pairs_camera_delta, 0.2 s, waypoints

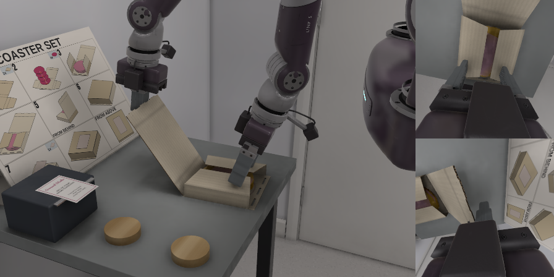R -149 -46 991, -14 89 44, -93 -27 26, 0. L 71 61 927, -32 81 50, 35 -39 85, 75. Base. Camera 1340, 0 -91 -42

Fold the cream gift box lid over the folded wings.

R: position x=+33 y=-12 z=-18 rotation rx=-1.6 ry=+1.7 rz=-3.7 | L: position x=+0 y=+0 z=+0 | base forward=+0 left=+0 turn_left=+0.0
